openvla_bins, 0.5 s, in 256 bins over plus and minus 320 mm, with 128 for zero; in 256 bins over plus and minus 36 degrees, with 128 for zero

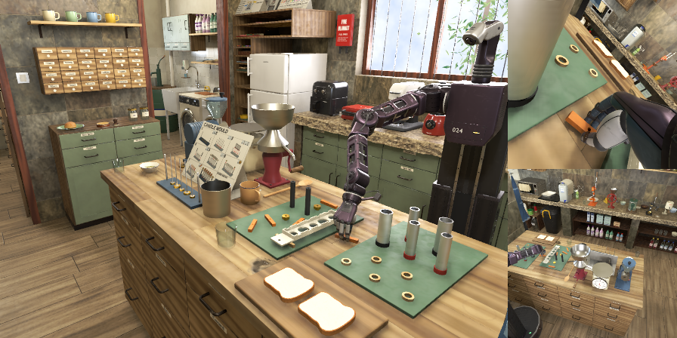R 318 231 1215, 1 94 33, -58 28 -77, 10, tips 12 27 105, 20 49 106, 5 50 106, -8 35 47, -18 35 42. Base. Camera 1537, -1 -94 -33

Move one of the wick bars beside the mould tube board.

128 127 128 128 128 128 46 128 122 129 128 132 129 128 131 129 128 128 128 128 128 128 128 128 128
